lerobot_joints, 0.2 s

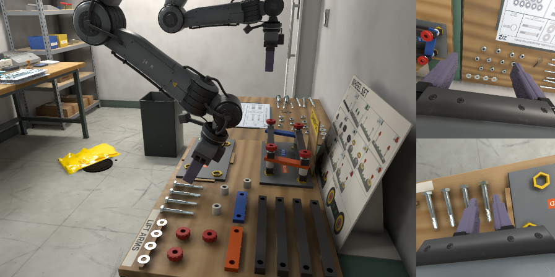R joints -29 1 1 90 -10 -89 9, 104 -244 841, -46 -1 -89, -2 100 0, 26. L joints -24 0 2 125 2 -101 -5, 292 262 1049, 0 0 -100, 0 100 0, 94. Torso joints 697. Base. Camera 298 -998 1267, -17 91 -38, 98 19 -1
{"right_j1.pos": -29.3, "right_j2.pos": 0.7, "right_j3.pos": 0.8, "right_j4.pos": 90.2, "right_j5.pos": -10.2, "right_j6.pos": -88.5, "right_j7.pos": 8.7, "right_grip.pos": 28, "left_j1.pos": -23.8, "left_j2.pos": -0.4, "left_j3.pos": 2.2, "left_j4.pos": 125.2, "left_j5.pos": 2.5, "left_j6.pos": -101.5, "left_j7.pos": -4.6, "left_grip.pos": 100, "t1.pos": 696.8, "forward.pos": 0.0, "left.pos": 0.0, "turn_left.pos": 0.0}

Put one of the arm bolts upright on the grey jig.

{"right_j1.pos": -26.3, "right_j2.pos": 0.9, "right_j3.pos": 0.6, "right_j4.pos": 84.2, "right_j5.pos": -9.9, "right_j6.pos": -87.7, "right_j7.pos": 8.6, "right_grip.pos": 28, "left_j1.pos": -23.8, "left_j2.pos": -0.4, "left_j3.pos": 2.2, "left_j4.pos": 125.2, "left_j5.pos": 2.5, "left_j6.pos": -101.5, "left_j7.pos": -4.6, "left_grip.pos": 100, "t1.pos": 696.8, "forward.pos": -0.1, "left.pos": 0.1, "turn_left.pos": 0.0}
